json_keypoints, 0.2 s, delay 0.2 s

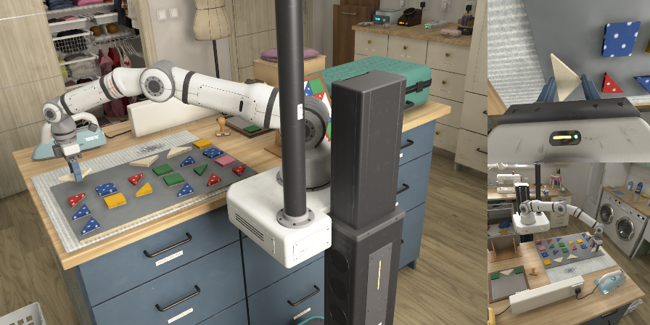R 623 494 51, 0 0 -100, -100 1 0, 49. Base. Camera -760 692 683, 77 -46 -45, -55 -83 -8
{"arm": {"points": [622.8, 493.9, 170.8, 657.8, 493.4, 50.9, 588.3, 493.9, 50.7]}, "base": [0.0, 0.0, 0.000]}

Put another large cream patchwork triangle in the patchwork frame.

{"arm": {"points": [635.6, 388.7, 203.6, 667.4, 395.4, 83.5, 603.1, 381.5, 83.7]}, "base": [-0.1, 0.0, 0.000]}
